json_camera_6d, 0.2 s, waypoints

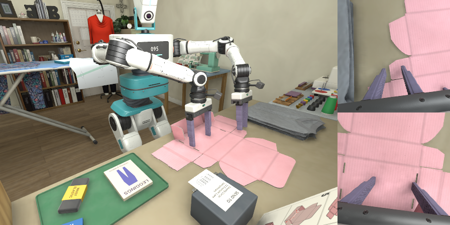R 139 111 785, 10 95 30, -69 29 -66, 108. L 353 65 863, 9 98 20, -70 21 -69, 45. Base. Camera 1213, 0 -92 -40
{"right": {"position": [0.139, 0.111, 0.785], "rotation": [0.714, 0.142, -0.686, -0.692, 0.289, -0.661], "gripper": 0.108}, "left": {"position": [0.353, 0.065, 0.863], "rotation": [0.713, 0.079, -0.697, -0.696, 0.206, -0.688], "gripper": 0.045}, "base": [0.000, 0.000, 0.000]}

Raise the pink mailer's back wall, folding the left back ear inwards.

{"right": {"position": [0.137, 0.127, 0.794], "rotation": [0.714, 0.150, -0.684, -0.694, 0.277, -0.664], "gripper": 0.109}, "left": {"position": [0.351, 0.077, 0.866], "rotation": [0.715, 0.084, -0.694, -0.694, 0.207, -0.690], "gripper": 0.045}, "base": [0.000, 0.000, 0.000]}
